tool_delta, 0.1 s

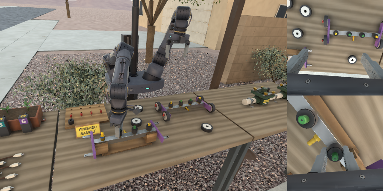R -87 541 617, 0 100 0, -18 0 -98, 31. L 208 234 964, 0 100 0, 94 0 35, 110. Base. Camera 641, 3 47 88, 100 -6 0

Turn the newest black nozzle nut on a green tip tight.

R500500501500500500515 L500500500500500500500 B500500500
